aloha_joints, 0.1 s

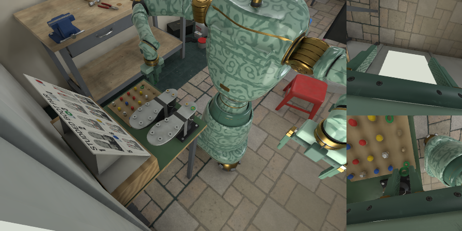R joints 86 66 -85 129 113 -105 4, 389 -269 114, 0 0 -100, -100 -5 0, 20. L joints 151 77 -122 111 153 -129 80, 407 412 307, 0 0 -100, 0 100 0, 110. Torso joints 268. Base. Camera 804 332 830, -38 -43 -82, -73 69 -2
[2.644, 1.342, -2.128, 1.940, 2.670, -2.258, 1.390, 1.00, 1.498, 1.148, -1.488, 2.260, 1.975, -1.839, 0.068, 0.18, 0.268, 0.000, 0.000, 0.000]

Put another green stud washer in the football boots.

[2.644, 1.342, -2.128, 1.940, 2.670, -2.258, 1.390, 1.00, 1.634, 1.070, -1.482, 2.281, 2.150, -1.945, 0.215, 0.10, 0.268, 0.000, 0.000, 0.000]
